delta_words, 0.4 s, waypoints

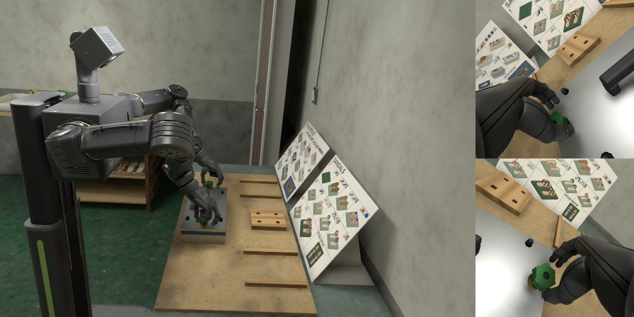R -70 614 1009, 0 100 0, 97 0 -24, 40, tips 7 14 104, 20 67 105, 5 67 105, -8 34 55, -18 32 50. L -73 614 1288, 0 100 0, -100 0 -1, 40, tips 19 -15 105, 20 -67 105, 5 -67 105, -9 -34 55, -18 -33 50. Base. Camera 714, 2 36 93, 100 -6 0

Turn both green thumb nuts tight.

R right 36 down 1 away 16 tipnear 2 open 7t505493501i500500500m500500500r500500499l500500500 L right 33 down 2 away 24 tipaway 0 open 6t494505500i500499500m500501500r500500500l501500499 B500500500
